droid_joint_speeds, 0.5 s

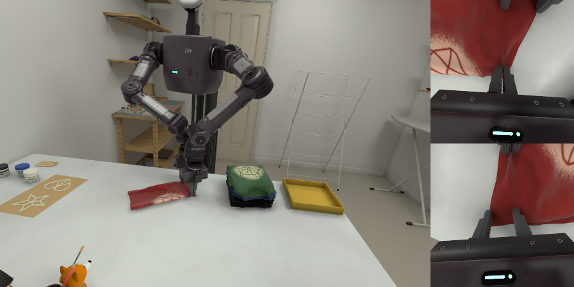R joints 53 -9 -109 72 -56 -34 107, 293 152 15, 9 13 -99, 84 -54 0, 37. L joints 72 46 -123 95 -43 -12 13, 366 229 14, -5 -7 -100, -84 54 0, 3. Torso joints 826. Base. Camera 1079 661 548, -85 -40 -34, -45 89 7

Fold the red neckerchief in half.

[0.01, 0.01, 0.04, 0.04, -0.11, 0.00, 0.06, 0.66, 0.00, 0.00, 0.00, 0.00, 0.00, 0.00, 0.00, 0.95, 0.000, 0.000, 0.000, 0.000]
